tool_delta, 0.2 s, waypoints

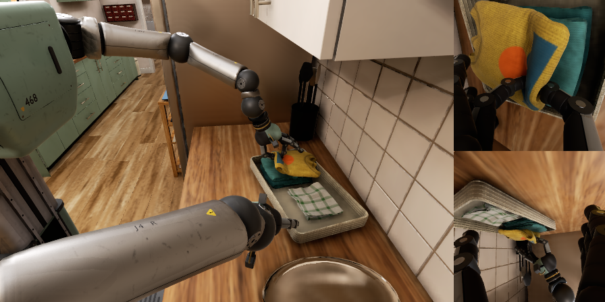R 76 489 428, 20 70 69, -96 0 29, 126, tips 0 -76 145, 23 74 147, 0 74 147, -23 74 147. L 173 524 751, 44 90 5, -89 44 -11, 1, tips 0 12 144, 23 -78 145, 0 -7 145, -23 -78 145. Base. Camera 1524, -2 55 84, 100 4 0

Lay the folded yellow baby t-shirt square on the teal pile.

Rt500500500i500500500m500500500r500500500 L497504504503501502499t500494498i500500500m500510496r500500500 B500500500
